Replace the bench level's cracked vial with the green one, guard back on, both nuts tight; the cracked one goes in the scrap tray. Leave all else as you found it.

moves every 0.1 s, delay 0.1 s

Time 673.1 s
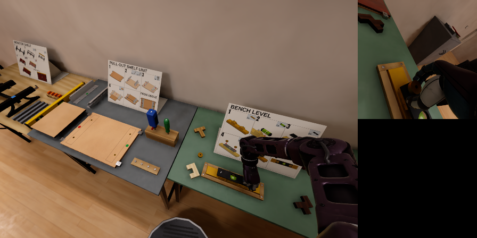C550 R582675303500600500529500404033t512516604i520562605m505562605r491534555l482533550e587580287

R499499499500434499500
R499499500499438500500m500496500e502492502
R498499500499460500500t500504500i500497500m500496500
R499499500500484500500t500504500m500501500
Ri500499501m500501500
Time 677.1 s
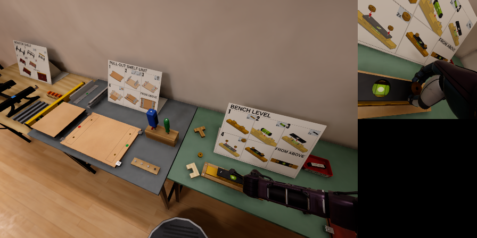C550 R581675304500600500571500570027t511519604i520558605m505560605r492536547l482535543e607587254

R500499499500436500500t501498501m500502501r500497504l501499505e517473484
R500499499500434500500r500498503
R499499499500434500500t501500500i499500500m500499500l501500503
R499499499500434500500r500500502
R499499499500435500500
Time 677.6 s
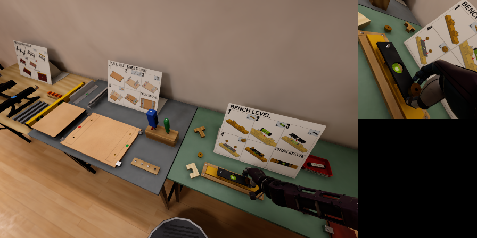C550 R581675304501600500471500596034t512516605i520562606m505563605r492533553l482533549e612577251

R500499500500434500500l500500501e494505515
R500499500499434500500r500500501
R500500499499434500500
R499499500499434500500r500501501
R499500500499435500500
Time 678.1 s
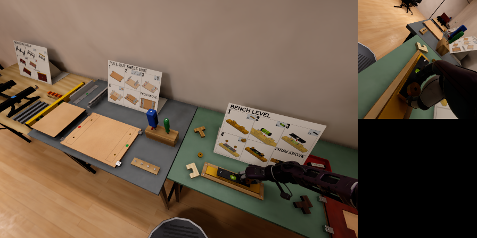C550 R581675304500600501403500526033t513516604i520562605m505563605r492533555l482533550e608580259

R499499500499435500500
R499499500499435500500
R499499500500434499500
R499499501500435499500
R499499501500434499500e477494528
